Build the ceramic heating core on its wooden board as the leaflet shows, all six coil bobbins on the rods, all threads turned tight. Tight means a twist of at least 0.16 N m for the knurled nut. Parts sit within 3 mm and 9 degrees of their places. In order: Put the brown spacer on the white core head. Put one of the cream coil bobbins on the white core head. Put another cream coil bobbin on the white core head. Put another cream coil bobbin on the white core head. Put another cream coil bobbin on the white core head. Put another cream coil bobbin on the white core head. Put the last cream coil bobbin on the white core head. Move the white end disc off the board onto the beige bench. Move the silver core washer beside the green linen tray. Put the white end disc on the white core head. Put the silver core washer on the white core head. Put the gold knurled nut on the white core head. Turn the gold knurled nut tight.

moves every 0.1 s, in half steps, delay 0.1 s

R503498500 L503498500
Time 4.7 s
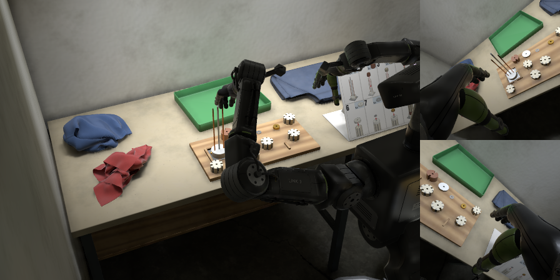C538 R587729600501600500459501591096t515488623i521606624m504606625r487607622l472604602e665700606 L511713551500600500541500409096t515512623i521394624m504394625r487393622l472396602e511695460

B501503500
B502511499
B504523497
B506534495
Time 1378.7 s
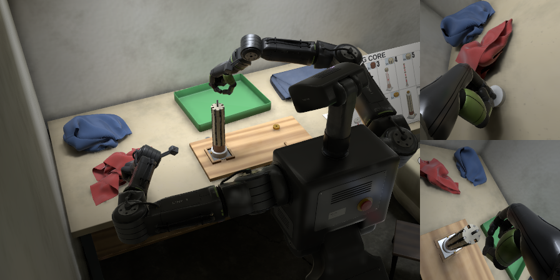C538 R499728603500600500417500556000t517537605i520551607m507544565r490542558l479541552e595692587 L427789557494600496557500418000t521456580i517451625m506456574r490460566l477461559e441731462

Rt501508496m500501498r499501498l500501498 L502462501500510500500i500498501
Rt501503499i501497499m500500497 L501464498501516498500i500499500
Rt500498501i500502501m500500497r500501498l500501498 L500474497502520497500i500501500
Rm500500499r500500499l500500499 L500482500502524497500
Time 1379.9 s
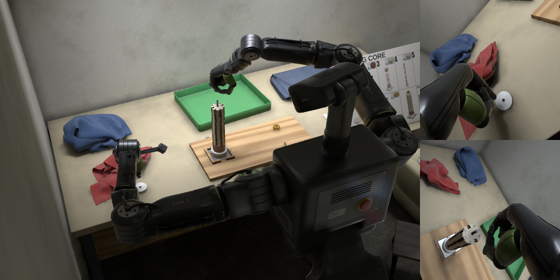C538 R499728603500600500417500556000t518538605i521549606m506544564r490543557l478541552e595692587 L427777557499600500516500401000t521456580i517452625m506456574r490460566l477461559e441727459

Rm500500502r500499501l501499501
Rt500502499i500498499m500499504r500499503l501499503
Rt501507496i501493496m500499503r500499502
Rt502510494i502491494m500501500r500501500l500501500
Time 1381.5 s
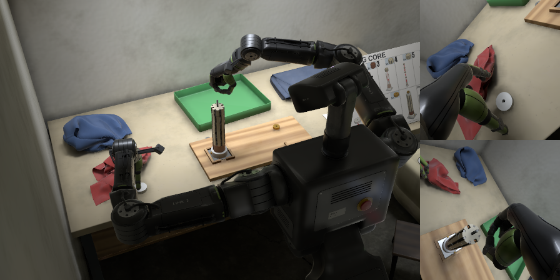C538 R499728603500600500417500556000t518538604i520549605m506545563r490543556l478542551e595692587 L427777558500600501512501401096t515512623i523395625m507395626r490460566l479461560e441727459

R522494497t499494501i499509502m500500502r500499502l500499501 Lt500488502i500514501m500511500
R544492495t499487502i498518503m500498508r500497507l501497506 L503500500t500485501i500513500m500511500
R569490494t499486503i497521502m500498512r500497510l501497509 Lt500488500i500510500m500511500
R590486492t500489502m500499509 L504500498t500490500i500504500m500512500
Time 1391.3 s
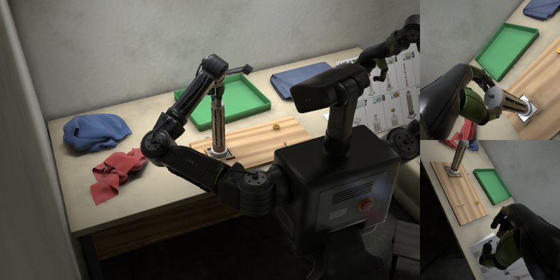C538 R617712592500600500417500556019t517523607i517570608m507543574r490540566l478539559e688714557 L495734598499600500511500401038t516481624i524427625m506428625r490458556l478458551e453721523

L498498496
Lt500482496i499510498m500508497r500499500
Lt500494499i500503499m500503499
Lt500501500i500499500m500499500r500501500
Lt500503500i500497500m500497500r500501500
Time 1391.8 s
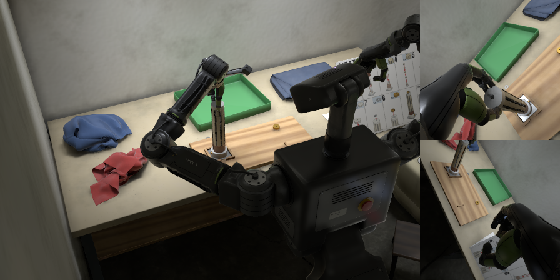C538 R617712592500600500417500556019t517523607i517570608m507543574r490540566l478539559e688714557 L495734598499600500511500401039t515482624i524427625m506428625r490457556l478458551e453721522

Lt500505500i500495500m500495500
Lt500509500i500489500m500488500r500500503l500502504
Lt500507500i500492500m500491500r500501504l500501503
Lt500504500r500501508l501502506
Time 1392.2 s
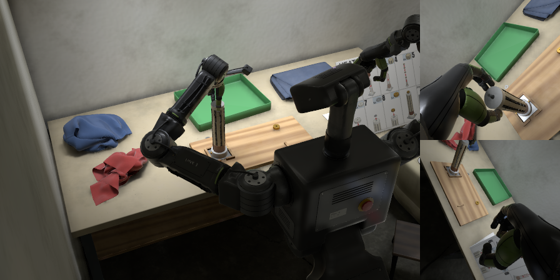C538 R617712592500600500417500556019t517523607i517570608m507543574r490540566l478539559e688714557 L495734597499600500511500401054t515488624i524419626m506419625r490459558l478459553e453721522

Ll501501504
Ll500500503
L500496497r500500502l500500502
L500486497t500499500r500500502l500500502
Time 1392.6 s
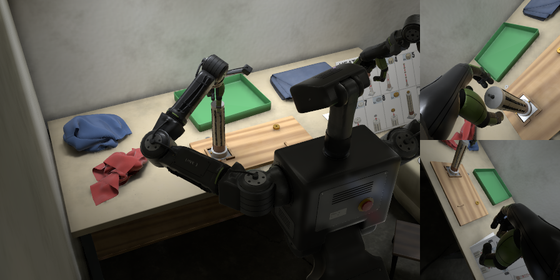C538 R617712592500600500417500556019t517523607i517570608m507543574r490540566l478539559e688714557 L495734598499600500511500401059t515491624i524416625m506416625r490460564l478461557e453721522

L500474497
L500462497
L500454497
L500458497
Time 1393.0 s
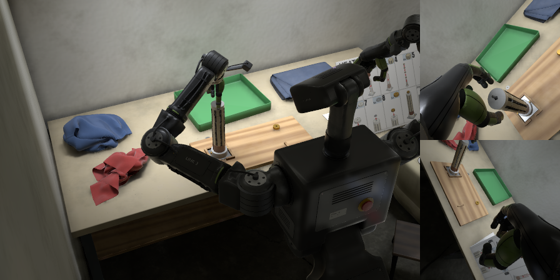C538 R617712592500600500417500556019t517523607i517570608m507543574r490540566l478539559e688714557 L495728598499600500511500401059t515490624i524416625m506416625r490460566l478461559e454717524

L500468497
L500482497
hold
L498498496
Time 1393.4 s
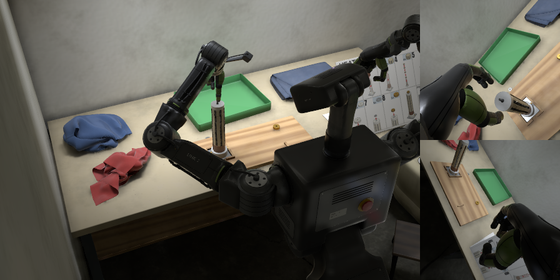C538 R617712592500600500417500556019t517523607i517570608m507543574r490540566l478539559e688714557 L495723598499600500511500401059t515490624i524416625m506416625r490460566l478461559e455715525

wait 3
Lt504498501i500497500
Lt530482499i501484498m501488502r500501505l501500501
Lt551458486i502463490m500464499r499493532l500500516
Lt550437468i502452479m499443486r494453553l493478541
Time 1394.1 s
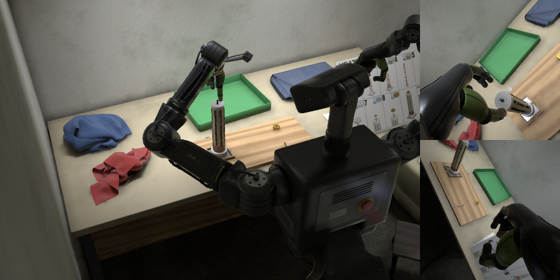C538 R617712592500600500417500556019t517523607i517570608m507543574r490540566l478539559e688714557 L495723598499600500511500401059t543475624i525400624m506403627r490461575l479462563e455715525

Lt521428455i502457474m498445476r493408535l483437538
Lt490441460i501476482r494407504l481418510
Lt482465475i501490490l485440490
Lt492489492i499502502m500498498
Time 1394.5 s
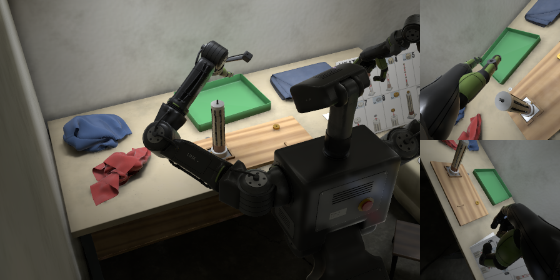C538 R617712592500600500417500556019t517523607i517570608m507543574r490540566l478539559e688714557 L495723598499600500511500401035t565403579i527358599m505349605r483370610l461393599e455715525

Lt497506504i493523519m499523516r500505503l498498498
Lt495522513i490555529m499570520r502549517l502521512
Lt482535513i492580523m501600488r506589495l512561508
Lt467542504i497570508m502582458r507585463l517574482
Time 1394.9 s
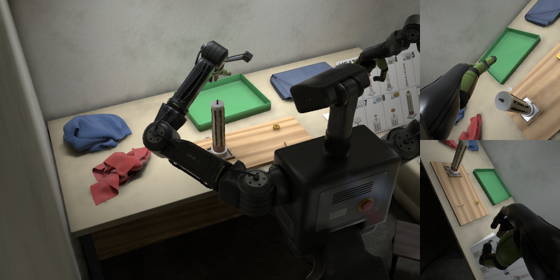C538 R617712592500600500417500556019t517523607i517570608m507543574r490540566l478539559e688714557 L495723598499600500511500401000t559412586i517407627m503416623r486410620l463406603e455715525

Lt464542496i500542498m503541455r504551450l514556458
Lt472540492i500515497l509522461
Lt473540491i500507498l504503481
Lt473542490i499506499m500501498r500500494l501500495
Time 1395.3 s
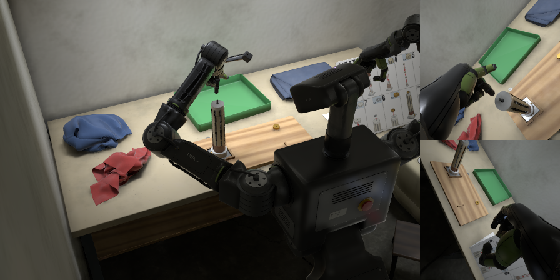C538 R617712592500600500417500556019t517523607i517570608m507543574r490540566l478539559e688714557 L495723598499600500511500401000t552413591i516442627m506457579r490461570l477461561e455715525

L494498501500504500500t473542490m500501498l500500498
L482496507499510502500t474542490i498506499m500501498l500500499
L474500518500516503500t485543485i498505499m500500498
L472510529502526504500t490535495i498506498m500499497
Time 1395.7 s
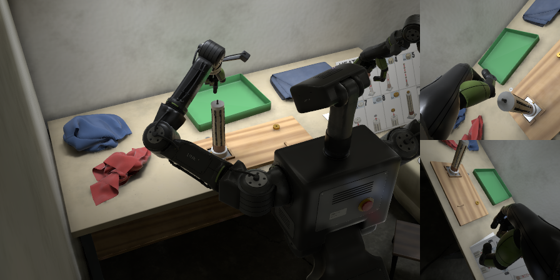C538 R617712592500600500417500556019t517523607i517570608m507543574r490540566l478539559e688714557 L492723600498600500505500400000t531444582i516447626m506458577r490460566l477461560e455715525

L472522534501532506500t496511498i498502499
L477530535500534507500t498504499i498501499
L481538533501536506500t498504499i498501500
L485544531501538506500i499502499
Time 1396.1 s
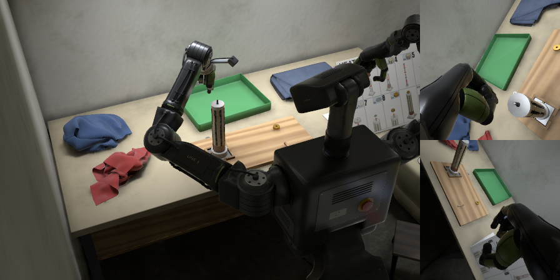C538 R617712592500600500417500556019t517523607i517570608m507543574r490540566l478539559e688714557 L487729608493600501479499402000t526455580i517449625m506457574r490460566l478461560e456719526

L487548528504538505500t498502500i499502500
L488550526504536505500t497500500i499503499
L489554525504536505500i499501500
L492556524504536505500t498499500
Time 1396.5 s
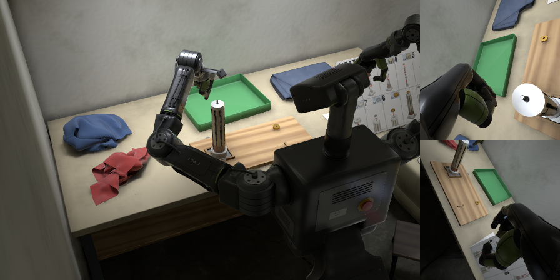C538 R617712592500600500417500556019t517523607i517570608m507543574r490540566l478539559e688714557 L485741615490599505453499412000t523456580i517451625m506457574r490460566l478461560e457726528

L493558522505536504500t499500500i500501500
L496558519505538504500t498500500e510522507
L494562518505538504500t499500500
L494564518505536504500
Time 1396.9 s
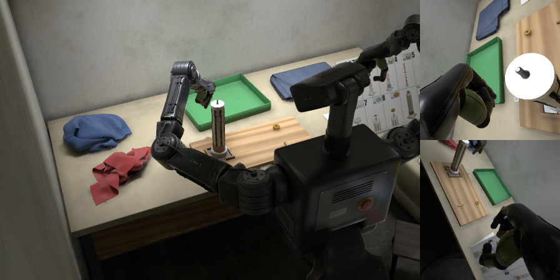C538 R617711592500600500417500556019t517523607i517570608m507543574r490540566l478539559e688713557 L483754620489599510430500428000t521456580i517452625m506457574r490460566l478461560e460731530

L497568515505536504500
L499566514505538504500
L499568514505538504500
L502570514503534502500
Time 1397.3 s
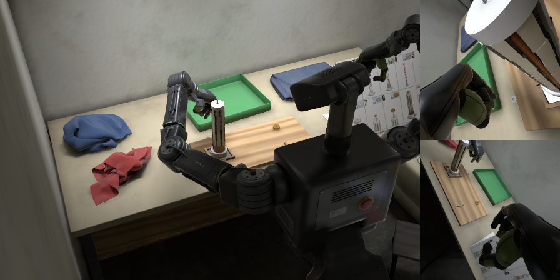C538 R617712592500600500417500556019t517523607i517570608m507543574r490540566l478539559e689713557 L483767624490598515415500447000t521456580i517452625m506457574r490460566l478461560e463736533

L506562509504528501500
L506550505504520501500
L503530502502512501500
L502510501
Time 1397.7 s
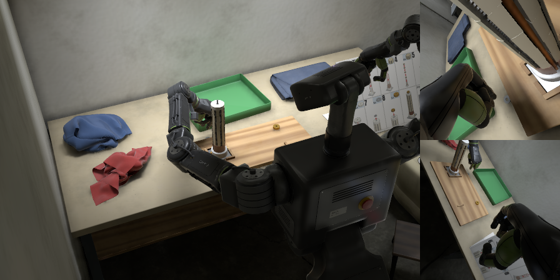C538 R617712592500600500417500556019t517523607i517570608m507543574r490540566l478539559e689713557 L484780626493598519407500464000t521456580i517452625m506457574r490460566l478461560e469740537

hold
L500498497
hold
L497506498
L497518498
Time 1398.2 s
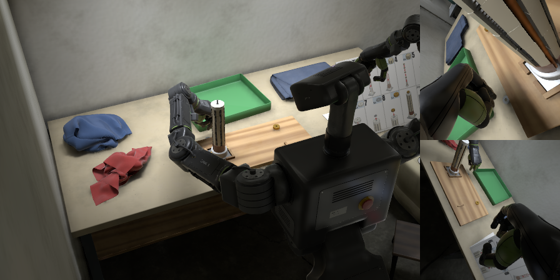C538 R617712592500600500417500556019t517523607i517570608m507543574r490540566l478539559e688713557 L485781626492598519406500465000t521456580i517452625m506457574r490460566l478461560e471740538

L496528499
L494534498
L494530498
L497522498
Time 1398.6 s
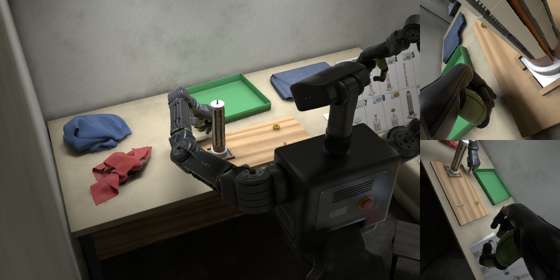C538 R617712592500600500417500556019t517523607i517570608m507543574r490540566l478539559e688713557 L484788626492598519406500465000t521456580i517452625m506457574r490460566l478461560e472743539

L500514497
L500512497
L498508499
hold
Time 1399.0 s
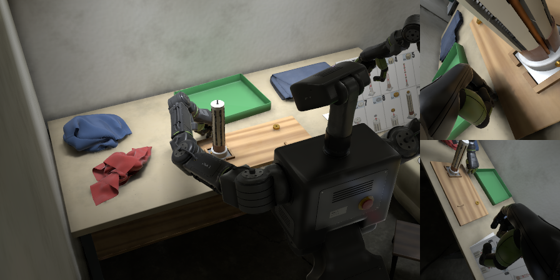C538 R617712592500600500417500556019t517523607i517570608m507543574r490540566l478539559e688713557 L484791627493598519406500465000t521456580i517452625m506457574r490460566l478461560e473744539

hold
hold
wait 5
Li500499500
hold
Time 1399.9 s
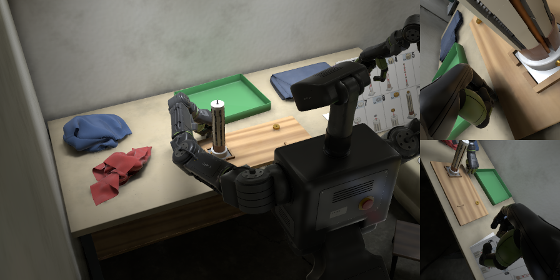C538 R617712592500600500417500556019t517523607i517570608m507543574r490540566l478539559e688713557 L484791627493598519406500465000t521456580i517452624m506457574r490460566l478461560e473744539

hold
L494502495
L488502493i500501500
L484502491500500500500i500501500
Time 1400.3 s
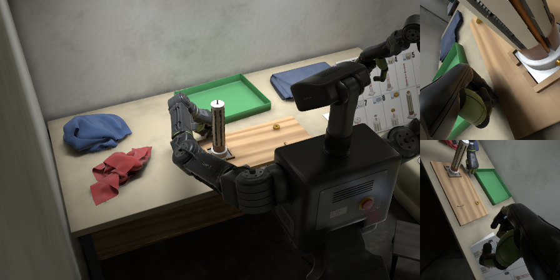C538 R617712592500600500417500556019t517523607i517570608m507543574r490540566l478539559e688713557 L483791627493598519406500465000t521456580i517451625m506457574r490460566l478461560e473744539

L483502493i500503499
L485502494i500501500
L486502492
hold
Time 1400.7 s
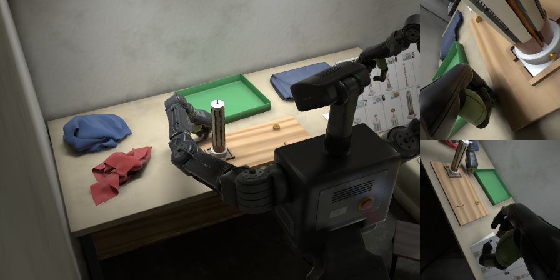C538 R617712592500600500417500556019t517523607i517570608m507543574r490540566l478539559e688713557 L480791626493598519406500465000t521456580i517452625m506457574r490460566l478461560e472744538

hold
hold
hold
L486500492
L475500489
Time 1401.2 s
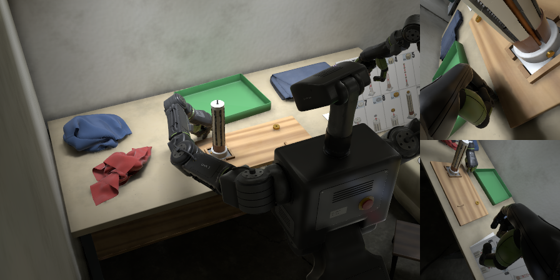C538 R617712592500600500417500556019t517523607i517570608m507543574r490540566l478539559e688713557 L479791625493598519406500465000t521456580i517452624m506457574r490460566l478461560e471744538

L469500488
L468500486
L467500488
L467500488
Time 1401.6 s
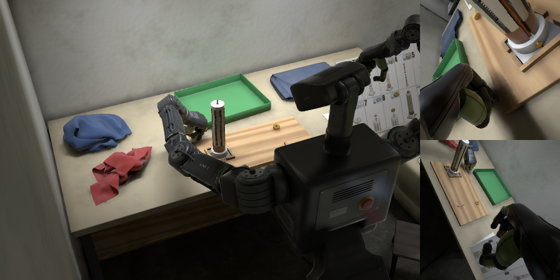C538 R617712592500600500417500556019t517523607i517570608m507543574r490540566l478539559e688713557 L473791623493598519406500465000t521456580i517453624m506457574r490460566l478461560e470743537

L469500488
L469500488
L469500488
L469500488
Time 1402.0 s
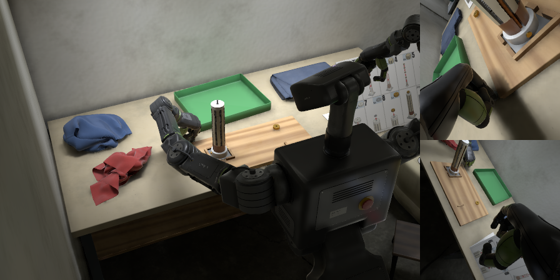C538 R617712592500600500417500556019t517523607i517570608m507543574r490540566l478539559e688713557 L467791621493598519406500465000t521456580i517453624m506457574r490460566l478461560e469742536

L469500488
L469500488
L469500488
L469500488i500499500
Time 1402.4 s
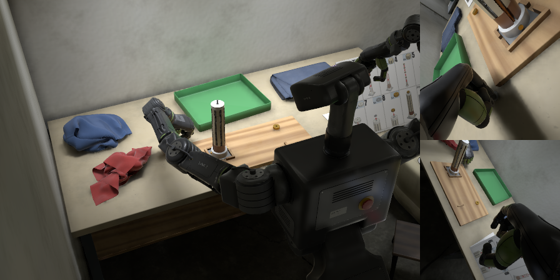C538 R617712592500600500417500556019t517523607i517570608m507543574r490540566l478539559e688713557 L461791619493598519406500465000t521456580i517453624m506457574r490460566l478461560e469740537

L471500489
L475500489i500498501
L485500494
L494500495
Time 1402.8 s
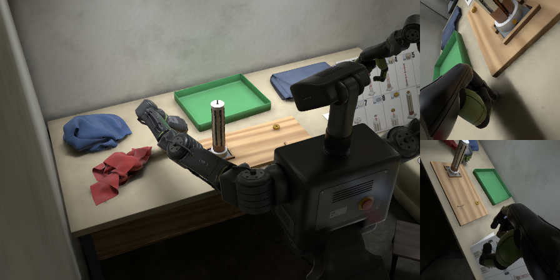C538 R617712592500600500417500556019t517523607i517570608m507543574r490540566l478539559e688713557 L455791617493598519406500465000t521456580i518453624m506457574r490460566l478461560e470737538

Li499498501
hold
L498498496
L498486499
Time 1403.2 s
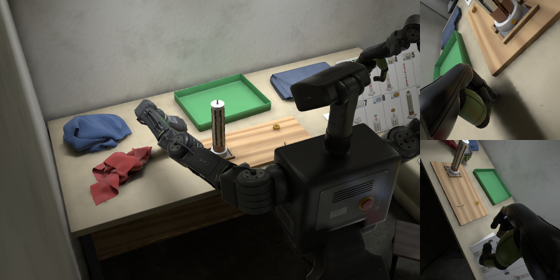C538 R617712592500600500417500556019t517523607i517570608m507543574r490540566l478539559e688713557 L455791617492598519406500465000t521456580i517451625m506457574r490460566l478461560e470736539

L498472499500496500500
L501470498498488499500i500501500
L501480496495478496500e470514470
L501488498495472496500e473512473
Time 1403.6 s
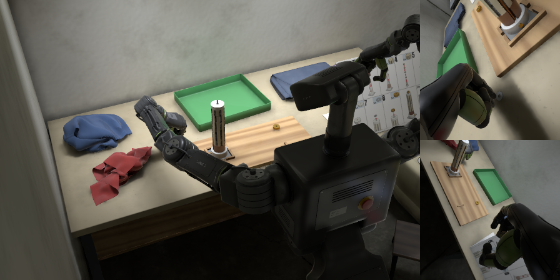C538 R617712592500600500417500556019t517523607i517570608m507543574r490540566l478539559e688713557 L455786617492598517410500457000t521456580i517451625m506457574r490460566l478461560e465738534

L500490500494468495500i500501500e478512476
L502490501494468495500e481508479
L501492498494470495500e484508481
L500488500496470495500
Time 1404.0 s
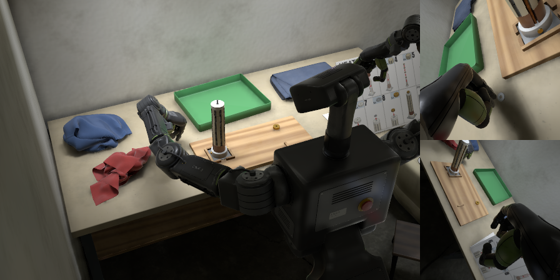C538 R617712592500600500417500556019t517523607i517570608m507543574r490540566l478539559e688714557 L455785617492599510422499437000t521456580i517452625m506457574r490460566l478461560e461740529

L498492499496468495500
L501492498495468494500
L500490500495470494500
L500490500496470495500
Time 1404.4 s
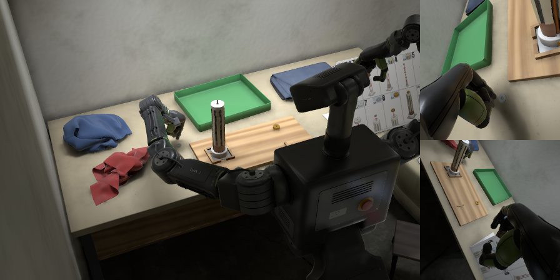C538 R617712592500600500417500556019t517523607i517570608m507543574r490540566l478539559e688714557 L455783617494600505437500422000t521456580i517452625m506457574r490460566l478461560e458741526

L498492499496470495500
L500492497498470493500
L501492498498472493500
L498494499498478496500
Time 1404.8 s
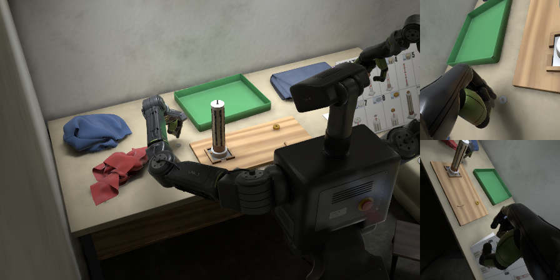C538 R617712592500600500417500556019t517523607i517570608m507543574r490540566l478539559e688714557 L456782617498600501456500410000t521456580i517452625m506457574r490460566l478461560e456742524

L498494499500484497500
L500496497500492497500
hold
hold
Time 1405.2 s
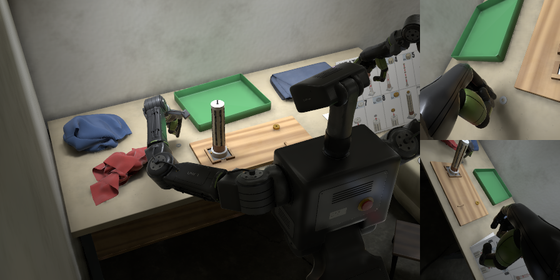C538 R617712592500600500417500556019t517523607i517570608m507543574r490540566l478539559e688714557 L456782617500600500465500406000t521456580i517452625m506457574r490460566l478461560e455742522

hold
Lt500499502i500497501
Lt499501516i498483504
Lt497517537i498463504
Lt494546541i498454500l501500500
Lt495552527i500459495
